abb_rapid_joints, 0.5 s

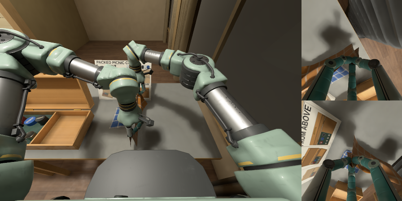R joints 97 -6 -96 53 -115 108 27, 575 73 979, 0 0 -100, -100 4 0, 3, tips 0 -9 145, 9 4 145, -8 5 144. L joints 110 25 -105 131 -100 86 -107, 321 77 979, -10 0 -100, -99 4 10, 2, tips 0 8 145, 7 -2 144, -10 -5 144. Torso joints 356. Base. Head 0 46. Camera 108 1 1391, 69 -1 -72, -1 -100 0
T_ROB_R: MoveAbsJ [96.8,-5.9,-95.8,53.2,-115.4,107.6,26.6], vmax, fine, tool0;
T_ROB_R: g_MoveTo 2.8;
T_ROB_R: Set_thumb [0.0,-9.0,144.8];
T_ROB_R: Set_index [8.5,4.4,144.6];
T_ROB_R: Set_middle [-8.4,4.5,144.4];
T_ROB_L: MoveAbsJ [110.1,24.7,-105.3,130.7,-99.5,86.1,-106.7], vmax, fine, tool0;
T_ROB_L: g_MoveTo 1.7;
T_ROB_L: Set_thumb [0.0,7.8,144.7];
T_ROB_L: Set_index [7.0,-2.5,143.7];
T_ROB_L: Set_middle [-10.3,-4.5,144.4];
Set_torso [355.8];
Set_base [0.0,0.0,0.0];
Set_head [-0.4,45.8];

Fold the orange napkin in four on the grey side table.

T_ROB_R: MoveAbsJ [94.8,-1.7,-95.9,58.7,-116.4,105.4,29.0], vmax, fine, tool0;
T_ROB_R: g_MoveTo 0.0;
T_ROB_R: Set_thumb [0.0,-4.3,142.6];
T_ROB_R: Set_index [1.8,1.2,141.1];
T_ROB_R: Set_middle [-1.5,1.2,140.9];
T_ROB_L: MoveAbsJ [107.3,20.9,-106.1,129.2,-102.2,84.7,-103.3], vmax, fine, tool0;
T_ROB_L: g_MoveTo 0.0;
T_ROB_L: Set_thumb [0.0,3.5,142.7];
T_ROB_L: Set_index [1.0,-0.3,141.2];
T_ROB_L: Set_middle [-2.4,-0.7,140.5];
Set_base [0.0,-0.1,0.0];
